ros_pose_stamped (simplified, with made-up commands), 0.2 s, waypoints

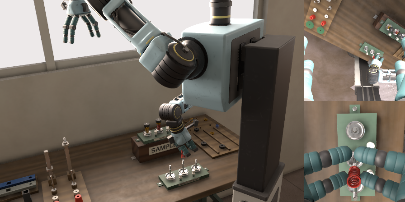R 201 -57 116, -16 -32 -93, -86 50 -2, 1, tips 19 -10 106, 19 8 105, -19 13 108, -19 -14 108. L 559 116 606, 0 0 -100, 0 -100 0, 112, tips 19 66 131, 19 -66 131, -19 -66 131, -19 66 131. Base. Camera -323 847 777, 57 -73 -37, -80 -59 -5
right_pose: {position: {x: 0.2008, y: -0.0571, z: 0.1161}, orientation: {x: 0.488, y: -0.854, z: 0.099, w: 0.153}}
right_gripper: {position: 0.0011}
right_thumb: {thumb_x: 0.0186, thumb_y: -0.0098, thumb_z: 0.1064}
right_index: {index_x: 0.0186, index_y: 0.0075, index_z: 0.1051}
right_middle: {middle_x: -0.0186, middle_y: 0.0131, middle_z: 0.1080}
right_ring: {ring_x: -0.0186, ring_y: -0.0142, ring_z: 0.1084}
left_pose: {position: {x: 0.5591, y: 0.1162, z: 0.6062}, orientation: {x: -1.000, y: 0.000, z: 0.001, w: 0.000}}
left_gripper: {position: 0.1117}
left_thumb: {thumb_x: 0.0186, thumb_y: 0.0661, thumb_z: 0.1310}
left_index: {index_x: 0.0186, index_y: -0.0661, index_z: 0.1310}
left_middle: {middle_x: -0.0186, middle_y: -0.0661, middle_z: 0.1310}
left_ring: {ring_x: -0.0186, ring_y: 0.0661, ring_z: 0.1310}
base: {forward: 0.0000, left: 0.0000, turn_left: 0.000}

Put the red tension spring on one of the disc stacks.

right_pose: {position: {x: 0.2004, y: -0.0576, z: 0.1017}, orientation: {x: 0.488, y: -0.854, z: 0.099, w: 0.153}}
right_gripper: {position: 0.0008}
right_thumb: {thumb_x: 0.0186, thumb_y: -0.0092, thumb_z: 0.1063}
right_index: {index_x: 0.0186, index_y: 0.0076, index_z: 0.1048}
right_middle: {middle_x: -0.0186, middle_y: 0.0082, middle_z: 0.1045}
right_ring: {ring_x: -0.0186, ring_y: -0.0090, ring_z: 0.1043}
left_pose: {position: {x: 0.5590, y: 0.1161, z: 0.6062}, orientation: {x: -1.000, y: 0.000, z: 0.001, w: 0.001}}
base: {forward: 0.0001, left: 0.0000, turn_left: 0.000}
